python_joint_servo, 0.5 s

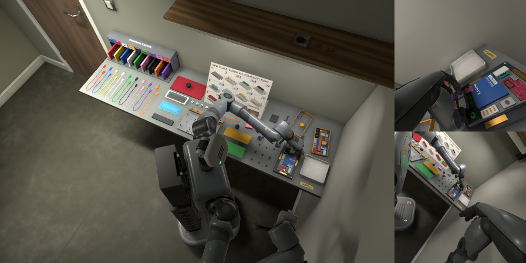R joints 95 142 -62 125 -44 91 144, 276 -318 1179, -4 -24 -97, 65 73 -21, 96, tips 17 -13 122, 29 106 123, 6 107 125, -18 107 121. L joints 38 55 -49 117 46 -61 33, 570 109 836, -1 0 -100, -85 52 0, 15, tips 17 -24 108, 26 -67 109, 6 -44 66, -13 -41 59. Torso joints 579. Base. Camera 14 -427 2304, 2 48 -88, 98 -20 -8
right.servo_j([1.661, 2.474, -1.077, 2.178, -0.772, 1.591, 2.505])
right.gripper.move(0.096)
right.move_thumb(0.017, -0.013, 0.122)
right.move_index(0.029, 0.106, 0.123)
right.move_middle(0.006, 0.107, 0.125)
right.move_ring(-0.018, 0.107, 0.121)
left.servo_j([0.660, 0.968, -0.852, 2.039, 0.799, -1.070, 0.573])
left.gripper.move(0.015)
left.move_thumb(0.017, -0.024, 0.108)
left.move_index(0.026, -0.067, 0.109)
left.move_middle(0.006, -0.044, 0.066)
left.move_ring(-0.013, -0.041, 0.059)
torso.move(0.579)
base.move(0.000, 0.000, 0.000)

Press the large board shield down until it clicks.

right.move_index(0.029, 0.106, 0.124)
left.servo_j([0.733, 1.020, -0.827, 1.962, 1.279, -0.934, -0.090])
left.gripper.move(0.014)
left.move_thumb(0.017, -0.025, 0.108)
left.move_index(0.025, -0.067, 0.109)
left.move_middle(0.006, -0.044, 0.074)
left.move_ring(-0.013, -0.040, 0.066)
